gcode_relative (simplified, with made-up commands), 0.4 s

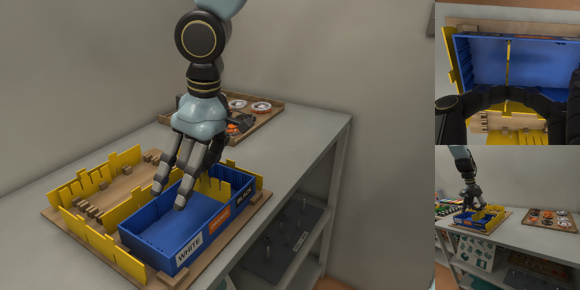R 589 112 978, 11 1 -99, -11 99 -1, 0, tips 0 -11 158, 30 106 172, 0 7 161, -30 106 172. Base. Camera 180 476 1339, 62 -62 -49, -73 -68 -5

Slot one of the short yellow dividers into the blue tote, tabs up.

G91 G1 X0.3 Y-0.1 Z-24.4 A0.0 B0.0 C0.0 S0.2
